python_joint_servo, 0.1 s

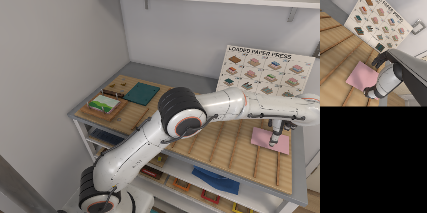R joints 50 39 70 21 60 -85, 614 -486 67, 1 0 -100, 100 0 1, 93, tips 21 9 177, 34 124 178, 9 124 178, -14 57 94, -31 56 85. Torso joints 444. Base. Camera -103 -316 742, 66 36 -66, 44 -90 -5
arm.servo_j([0.880, 0.684, 1.215, 0.360, 1.046, -1.481])
arm.gripper.move(0.093)
arm.move_thumb(0.021, 0.009, 0.177)
arm.move_index(0.034, 0.124, 0.178)
arm.move_middle(0.009, 0.124, 0.178)
arm.move_ring(-0.014, 0.057, 0.094)
arm.move_little(-0.031, 0.056, 0.085)
torso.move(0.444)
base.move(0.000, 0.000, 0.000)

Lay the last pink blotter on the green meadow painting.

arm.servo_j([0.884, 0.689, 1.226, 0.380, 1.034, -1.497])
arm.move_ring(-0.014, 0.057, 0.093)
arm.move_little(-0.030, 0.056, 0.084)
